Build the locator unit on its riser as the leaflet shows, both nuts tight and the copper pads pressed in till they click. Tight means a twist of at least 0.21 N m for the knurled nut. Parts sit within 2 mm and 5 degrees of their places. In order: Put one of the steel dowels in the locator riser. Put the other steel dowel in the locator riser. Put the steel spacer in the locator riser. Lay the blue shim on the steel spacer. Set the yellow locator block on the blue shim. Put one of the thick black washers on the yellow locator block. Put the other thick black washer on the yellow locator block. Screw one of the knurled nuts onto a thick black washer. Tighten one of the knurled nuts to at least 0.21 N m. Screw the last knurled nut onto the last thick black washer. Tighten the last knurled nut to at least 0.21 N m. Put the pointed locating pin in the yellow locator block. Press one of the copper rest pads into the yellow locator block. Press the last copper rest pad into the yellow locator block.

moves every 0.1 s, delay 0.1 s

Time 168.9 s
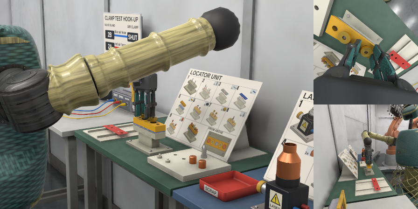C513 R494601663500600500418500557035e543519556

hold
hold
R500500500500501500479
hold
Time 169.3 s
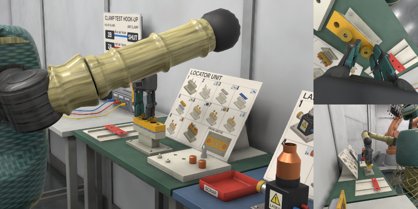C513 R493602663500600500417500556034e543520556

hold
hold
R500500500500501500500
R500500500500517500500
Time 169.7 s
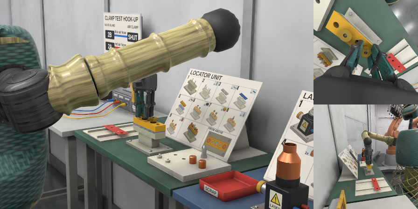C513 R493602663499600500417499556024e543520556

R500500500500538500500
R500500500500550500500
R500500500499552500500
R500500500499551500500
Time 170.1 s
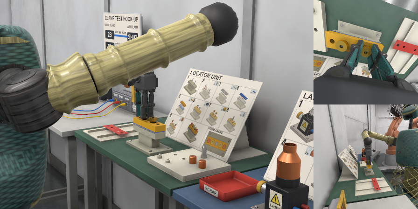C513 R493602663499600501470499596024e541514556

R500500500499551500500
R500500500499552499500
R500500500499552499500
R500500500499551500500
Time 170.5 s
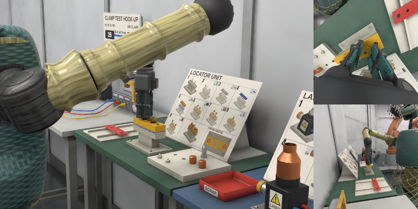C513 R493602663500600501547499588024e538506557

R500500500499551500500
R500500500499551499500
R500500500499552499500
R500500500499552500500
